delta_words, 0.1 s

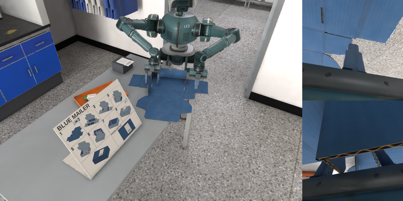R 4 946 1290, -8 87 -48, 99 0 -16, 70. L 296 909 1185, -3 99 -16, 99 0 -17, 0. Base. Camera 964, 0 66 76, 100 0 0

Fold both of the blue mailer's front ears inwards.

R left 2 down 10 away 1 tipaway 0 open 1 L right 11 down 1 near 33 tipnear 2
